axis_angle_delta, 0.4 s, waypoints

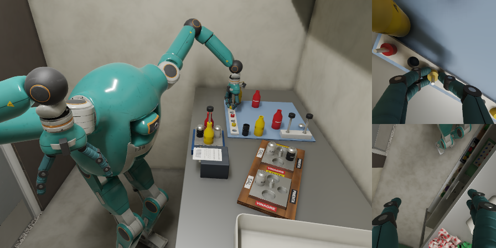R 270 -387 286, 0 0 -100, 50 87 0, 126, tips 0 -75 146, 12 74 147, -12 74 147. L 257 610 35, 0 1 -100, 85 -52 0, 13, tips 0 16 145, 12 -14 146, -12 -14 146. Base. Camera 726 -614 707, -46 72 -53, 84 54 0

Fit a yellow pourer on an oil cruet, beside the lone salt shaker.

right position: 0.0 0.0 0.0
left position: -0.1 0.7 3.1; rotation: -0.60 -0.74 -0.29 0.1; gripper: 0.0; thumb: 0.0 -1.2 -0.5; index: 0.0 1.0 -0.4; middle: 0.0 0.9 -0.4
base: 0.0 0.0 0.0
